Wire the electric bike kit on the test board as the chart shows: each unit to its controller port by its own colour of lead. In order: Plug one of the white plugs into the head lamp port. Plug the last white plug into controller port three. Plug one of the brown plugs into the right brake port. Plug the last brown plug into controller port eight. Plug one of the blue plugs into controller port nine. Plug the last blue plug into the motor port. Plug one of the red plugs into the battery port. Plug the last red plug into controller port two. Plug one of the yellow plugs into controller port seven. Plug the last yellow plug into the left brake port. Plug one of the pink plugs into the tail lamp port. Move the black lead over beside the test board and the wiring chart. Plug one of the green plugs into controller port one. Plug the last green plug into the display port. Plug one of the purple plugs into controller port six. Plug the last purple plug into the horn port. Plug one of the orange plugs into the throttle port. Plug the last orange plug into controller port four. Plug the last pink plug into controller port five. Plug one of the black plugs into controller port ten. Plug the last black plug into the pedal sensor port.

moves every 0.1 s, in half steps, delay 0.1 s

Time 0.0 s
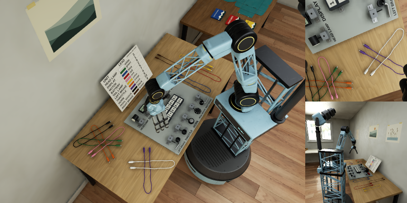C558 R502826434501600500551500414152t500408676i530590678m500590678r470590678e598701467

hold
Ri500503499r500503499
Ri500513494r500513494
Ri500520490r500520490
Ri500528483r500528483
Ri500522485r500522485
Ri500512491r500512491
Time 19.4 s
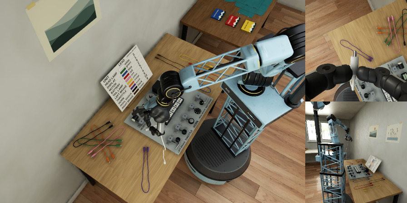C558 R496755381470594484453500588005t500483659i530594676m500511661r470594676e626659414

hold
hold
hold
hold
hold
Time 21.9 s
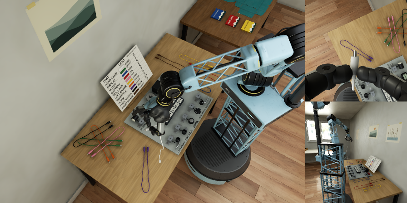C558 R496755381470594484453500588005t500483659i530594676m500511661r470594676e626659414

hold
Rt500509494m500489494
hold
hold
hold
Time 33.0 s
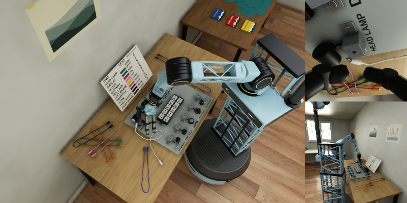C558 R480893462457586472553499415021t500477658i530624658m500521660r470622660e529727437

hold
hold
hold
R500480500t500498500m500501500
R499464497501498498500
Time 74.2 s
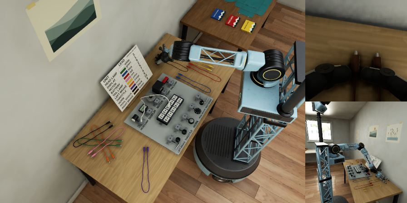C558 R514909618446571545552487584011t500481658i530625657m500516660r470622659e543773511

Rt500504500m500496500
Rt500504500m500496501
Rt500501498m500496498r500502498
Rt500507495i500495504m500487492r500499501
Rt500512491i500493506m500479485r500496504
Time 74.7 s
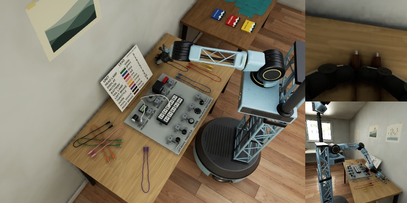C558 R514909618447571545553487584005t500484659i530625657m500513661r470622659e543773510

Rt500515490i500493506m500477483r500492506
R500498500t500516490i500492506m500475483r500491507
R500484500i500492506
R500466500i500492506r500492506
R499442502i500492505r500492505e500450496
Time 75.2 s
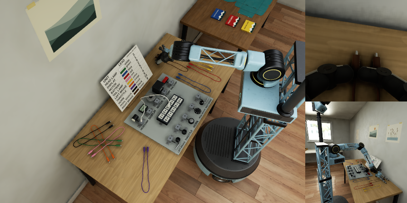C558 R514908618447572545553486584005t500484658i530614666m500512660r470615665e543771510

R502430501t500513491i500492505m500480487r500492505e501440494
R498436499t500510494i500492505m500485492r500492505e502444492
R500454500t500508495i500492505m500488493r500492505
R500476500t500510494i500494503m500486492r500493504
Rt500508495i500498501m500488493
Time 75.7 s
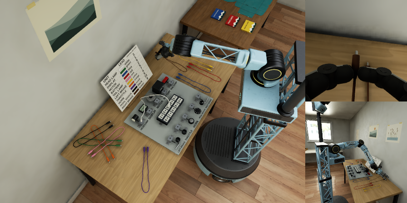C558 R514893618447571545553487584005t500484659i530602673m500512660r470603673e543758509

R500500500i500499500
Ri500499500r500498500
R500498500
R506484492497506496500i500497501r500498501
R511464483493512492500i500497501r500497501e506440485
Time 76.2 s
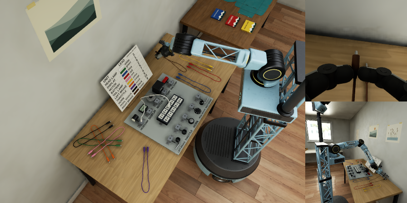C558 R514891619447571545553487584005t500484658i530598675m500512660r470597675e543757509

R516446474489518490500t500509495m500487492e509422475
R519440472489522487500t500510494m500484491e517404484
R519438472487522486500t500512493m500482489e530384502
R518438473487522486500t500513492m500480487
R520440474487522486500t500515490m500478485
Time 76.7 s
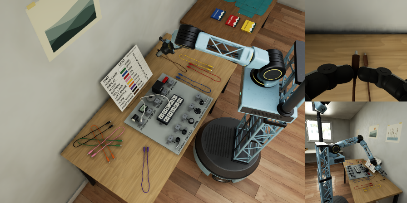C558 R518879612460579546565489575005t500484659i530595676m500512660r470594676e547735505

R518440473486520488500t500516489m500475483
R518442473484520487500
R518446478486520488500
R516448483489516492500
R514452482488514494500
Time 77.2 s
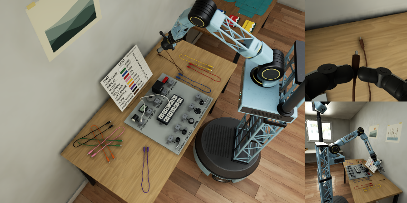C558 R523864605477588542577490562005t500484659i530595676m500512660r470594676e564706518

R514452482486516493500e590436587
R516452483486516493500
R524446467482522491500
R535434451476530490500e588444548
R549434437470536489500e587448541
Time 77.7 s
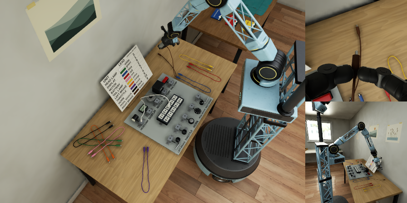C558 R528851599489593535586491550005t500484659i530595676m500512660r470594676e584690534

R564456421464538490500
R573482407463540492500
R579494401463540494500
R580498399462540496500e559478533
R580500402462538498500e565480539
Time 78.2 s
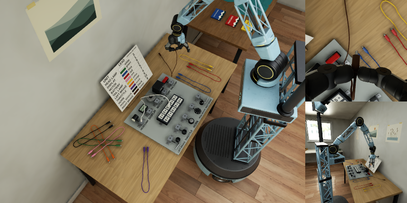C558 R545842577503600509598495519005t500484659i530595676m500512660r470594676e602678539

R582502403463538501500e569484541
R582504403464538504500e574488543
R579510406464538504500e570496548
R571532415464538508500e553516559
R564554425465536511500e538536574
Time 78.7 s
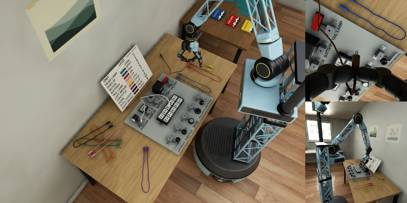C558 R566843550498598478599498485005t500484659i530595676m500512660r470594676e619673548

R553568442469532511500e533558592
R540574458474528511500e536576604
R534574466478526511500e546590614
R529564470481522510500e558592609
R527554474485518510500
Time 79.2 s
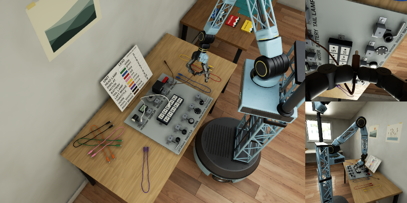C558 R577859534479588458590501457005t500484659i530595676m500512660r470594676e629689570

R525550475486518509500
R524548476488518510500
R523548478488516510500
R523546478488516510500
R521544477491516509500
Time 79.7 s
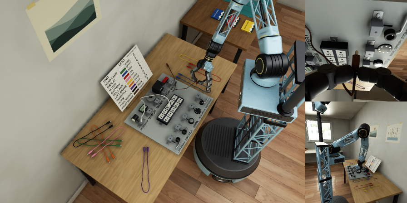C558 R583873527465581452583502444005t500484659i530595676m500512660r470594676e651716595

R521544477491516509500t500515490i500499500m500478486
R521544477490516511500t500517489m500476484
R520544479490514511500
R516536482494512508500
R508520489t500514490m500479487r500499501
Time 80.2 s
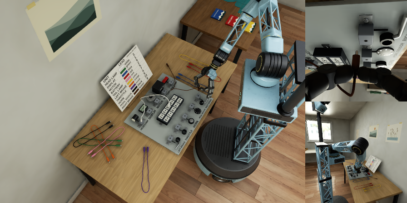C558 R588885521452572451574503432005t500484659i530594676m500512660r470594676e681749605

R502506496499502502500t500512492i500499501m500482490r500498501
Rt500511493m500485491
Rt500508494m500489493
Rr500501500
Ri500501500
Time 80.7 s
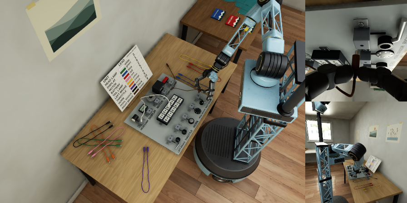C558 R589887520449571451572504430005t500484659i530593677m500512660r470593677e688756605

R500506491496500503500
R499514484495500506500
R500518482495500506500
R502518488495500504500
R501516494496500503500
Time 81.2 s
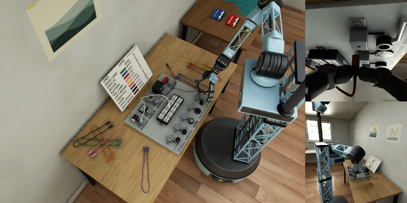C558 R589889517446568449571504430005t500484658i530594677m500512660r470594677e691763605

R499514497
R500514500
R502518501i500500499m500487493
R501516503t500510494m500484491r500500499
Rt500511494m500481489
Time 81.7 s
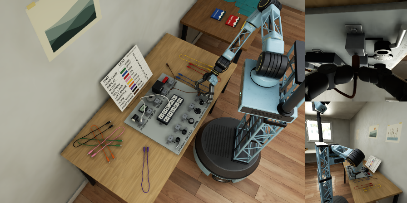C558 R589893516446566448571504430005t500484658i530594677m500513660r470594677e692768605

R498506499t500513493m500479487
Rt500514491m500477485r500501500
Rt500516490m500475483
Rt500514491m500478486
R500502500501500498500t500506497m500490495
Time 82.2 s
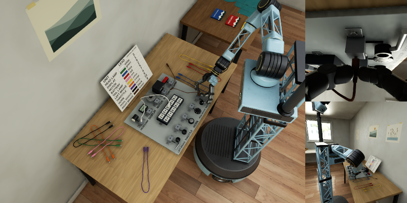C558 R589894516446566448571504430005t500484658i530594676m500513660r470595676e692769605

R498500499502500496500t500499500m500499500r500499500
R496496495511502488500m500501500
R493490492519502476500t500499500
R491486491526500468500t500498500m500502500e386436510
R489486490527500466500t500497500i500502499m500503500r500502499e366430507
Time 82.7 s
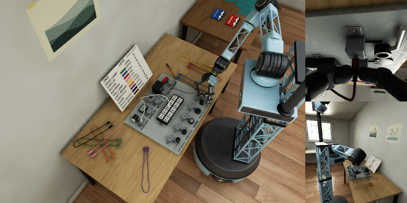C558 R588893516452574454571503430006t500484658i530594676m500513660r470594676e685765607

R490488493519500476500t500494500i500509496m500506500r500509496e405458500
Ri500516492m500506500r500519490e460482499
Ri500521487r500520489
Rt500499500i500519488r500518488
Ri500513491r500513490
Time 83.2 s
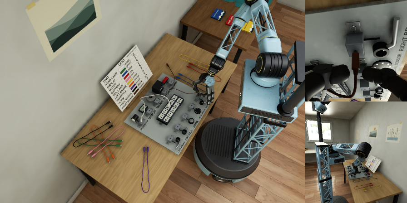C558 R587892515465586464571500430018t500478658i530609669m500519660r470610668e667756607

Ri500508494
R501500498t500504500i500504496m500497500r500506495
R499502497t500505500m500495500
R500504496t500505500m500495500
R499502497t500504500m500495500
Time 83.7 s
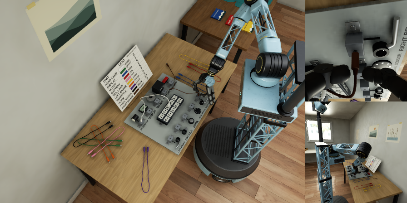C558 R587892514465587464571500430014t500480658i530621660m500518660r470625657e667756607

Rt500503500m500495500
Rt500498500m500495500
Rm500494500
Rt500501499m500497498
Rt500507497i500502498m500492495r500496503
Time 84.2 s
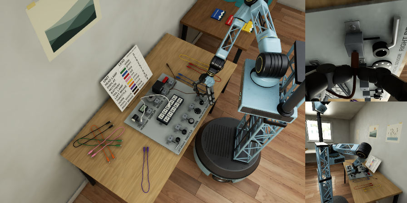C558 R587892514465587464571500430006t500482658i530620662m500511661r470625657e667757607

Rt500509496i500497502m500490493r500491507
R500502500i500494505
R500506500t500509496i500494504m500488493r500492506
R500510500t500510495i500496502m500486492r500492506
R499514502t500512494i500497502m500483490r500492505
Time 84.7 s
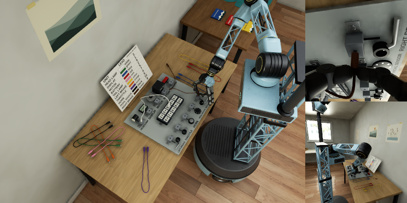C558 R587892514465586464572500430005t500483658i530612668m500511660r470616664e667757608

R500516504t500513493i500493504m500481488r500492505
R502518505t500515492i500492505m500479486r500492505
R503520504t500516491i500494503m500476484r500492505
R503514504t500517490i500495503m500475483r500492505
R503510504i500496502r500492504
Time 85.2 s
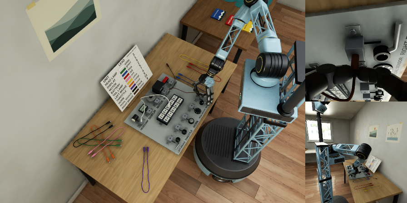C558 R587894515465586464572500430005t500483658i530603673m500511660r470604672e667759608

Ri500496502
hold
Ri500498501r500497501
hold
Rt500516491i500499500m500477485r500501500
Rt500508495i500509494m500487491r500512494
Rt500498499i500521487m500503497r500520489
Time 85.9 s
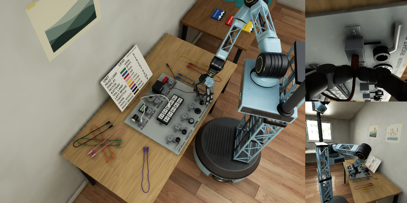C558 R588894515465586464572500430005t500483658i530597676m500511660r470595676e667759608

Rt500493501i500523485m500510500r500518489
Rt500492501i500518487m500512501r500516489
Rt500492501m500511502r500513490
Rt500496500i500505496m500504501
Rt500499500
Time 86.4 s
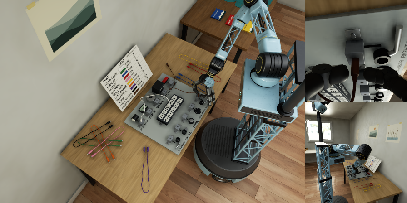C558 R588896515465587464571500430023t500476658i530623659m500522660r470621661e667760608

R502494501t500501500m500498500
R506480505
R510460512m500499500
R508438520503500499500
R493422530507500499500e493384478
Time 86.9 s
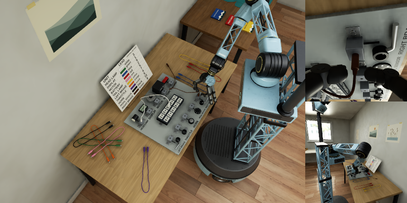C558 R589891516465587464571500430023t500476658i530625657m500522660r470623658e668754607

R469412538512500499500e500392475
R449410546515500501500e509412475
R441408548517500502500e521436477
R437410548518500500500e517444480
R437410546518502500500e493422467
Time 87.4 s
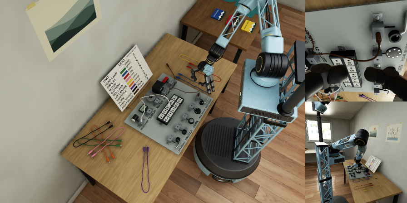C558 R580868527465590474571508430023t500476658i530625657m500522660r470623658e669728601

R438412545517502502500e475398453
R442420542517502502500e471400448
R451432538515502501500e472414449
R463450528511502501500e472428454
R475466518506500501500e482450466
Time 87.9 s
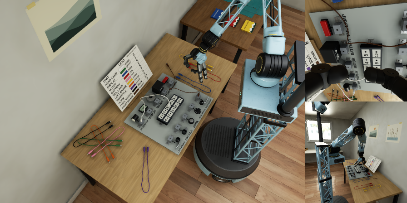C558 R566846540465593489570518431023t500476658i530625657m500522660r470623658e664703589

R489484508
hold
hold
hold
R500498500
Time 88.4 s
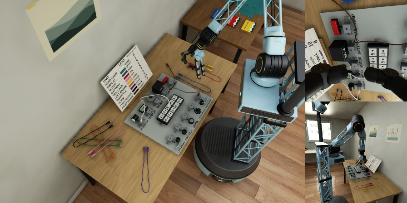C558 R562842542465593492570520431023t500476658i530625657m500522660r470623658e661697584

R500492500e500492500
R500482500e499482502
R500470500e499470502
R500460500e500460500
R500452500e503452495
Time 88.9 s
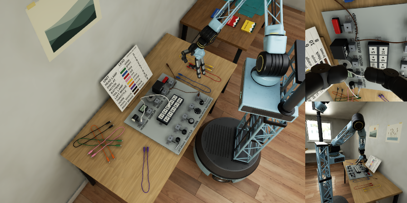C558 R562838542465593492570520431023t500476658i530625657m500522660r470623658e661693584

R500450500e504448493
R501454498e502454496
R500458500e500458500
R500460500e500460500
R500458500e501458498
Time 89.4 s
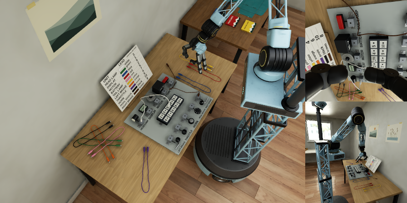C558 R562826542465593492570520431023t500476658i530625657m500522660r470623658e662680583

R500460500e500460500
R500458500e500460500
R500460500e499460502
R500460500e499460502
R500460500e500460500
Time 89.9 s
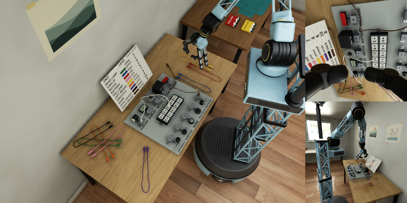C558 R562814542465593492570520431023t500476658i530625657m500522660r470623658e662669583

R500460500e500462500
R500462500e499462502
R500460500e500458500
R498458499e500458500
R501460498e499460502
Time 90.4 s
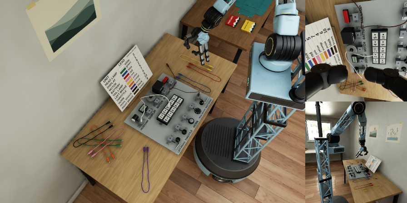C558 R562804542465593492570520431023t500476658i530625657m500522660r470623658e662658583

R501458498e500458500
R500460500e500460500
R500468500e499468506
R500478500e496480512
Re498490508
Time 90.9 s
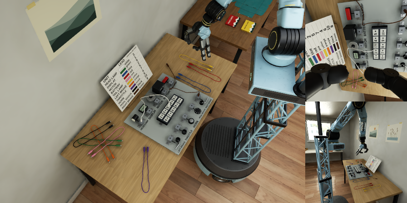C558 R562793542465593492570520431023t500476658i530625657m500522660r470623658e661648583

hold
hold
hold
hold
R495516506502496496500
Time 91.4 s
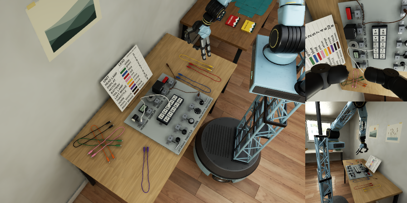C558 R562792542465593492570520431023t500476658i530625657m500522660r470623658e661647584

R489536517507490490500
R481562528511482483500
R474582536516476479500e408552520
R471600543520472474500e390568521
R468608549525468475500e376574512
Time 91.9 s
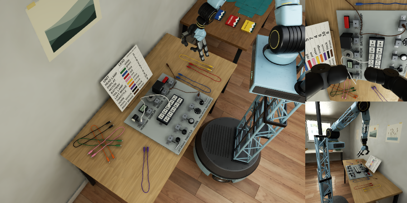C558 R559805548476597495580517442023t500476658i530625657m500522660r470623658e647654588

R468612549527466474500e372578503
R469614547531466476500e371580491
R470614550533464479500e374582482
R469612551534464482500e381586476
R466610552535464485500e389588471
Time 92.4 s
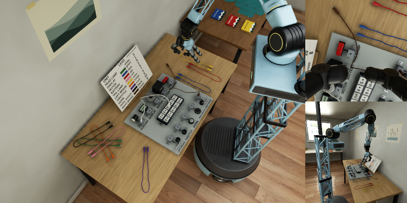C558 R552835562497599514596507474023t500476658i530625657m500522660r470623658e615676589

R465610554537462485500e397598469
R468610553538462488500
R470612552539462494500
R473616547540460496500
R476618542539458498500
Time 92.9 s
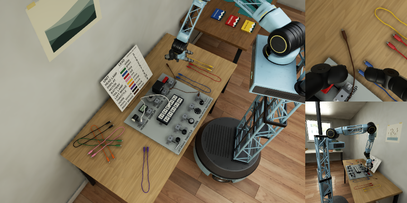C558 R543865577499590543599496509023t500476658i530625657m500522660r470623658e589702581

R479612536536460501500
R483600532532466503500e471622469
R488576523525474504500e483596476
R493552514518480505500
R494524508
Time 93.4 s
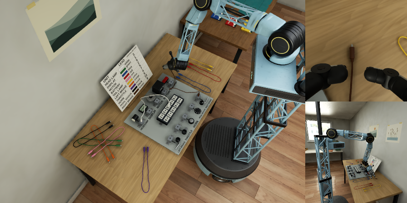C558 R538893587483574565591487539023t500476658i530625657m500522660r470623658e577732571

R499508502503496504500
hold
hold
R495512513
R491524527
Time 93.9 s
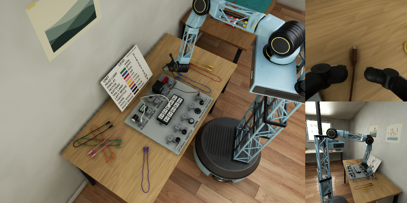C558 R538896588478571567589487543023t500476658i530625657m500522660r470623658e577737570

R490536536
R490540536
R494538524
R496530512
R499524502
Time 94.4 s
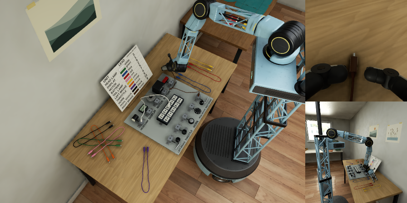C558 R535905596478571567590487543023t500476658i530625657m500522660r470623658e578745570

R500518500
hold
R500502500
hold
hold
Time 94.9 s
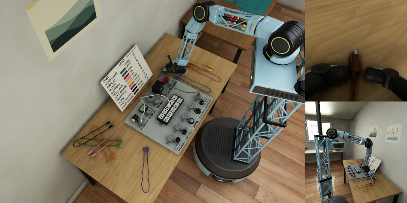C558 R535909596478571567589487543023t500476658i530625657m500522660r470623658e579749569

Rt500501500m500498500
Rt500504500m500495500
hold
Rt500504500m500495500
Rt500504500m500495500
Rm500495500
Rt500504500m500495500
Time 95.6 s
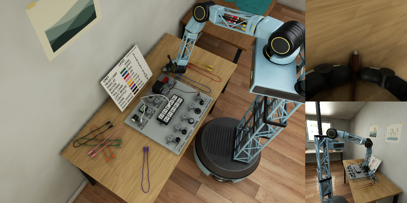C558 R535909596478571567589487543012t500480658i530625657m500516660r470623658e579749569

Rt500504500m500495500
Rt500504500m500495500
Rt500500499m500499499
Rt500505496i500498502m500490494r500499500
Rt500511492i500494505m500482487r500496503
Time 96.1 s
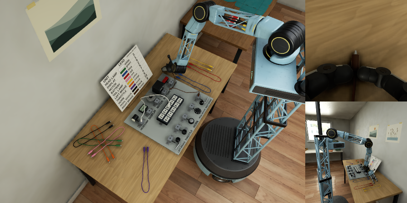C558 R535909596478571567589488543005t500483659i530625657m500512661r470623658e579749569

R500498500t500515490i500491508m500476483r500492506
R500484500i500492507r500492506
R500466500500498500500t500516490i500492506m500475483r500493506
R500444500i500492506r500496503
R500430500500500500500t500517489i500494504
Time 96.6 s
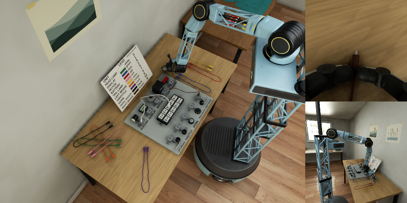C558 R535905596478571567589487543005t500483659i530615666m500511660r470609669e578745570

R500436500
R499452502
R499476502r500499501
R500492500
hold
